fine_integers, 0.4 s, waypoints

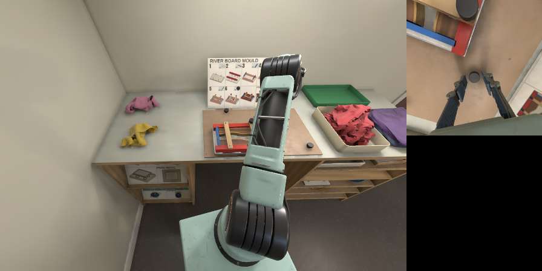R 531 -408 44, 0 0 -100, 91 42 0, 44. Base. Camera -6 117 669, 62 -15 -77, -24 -97 0
53103,-40821,4391,-16934,-26421,57,4434,0,0,0

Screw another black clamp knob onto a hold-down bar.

53088,-40826,3527,-16945,-26441,60,4434,2,8,1
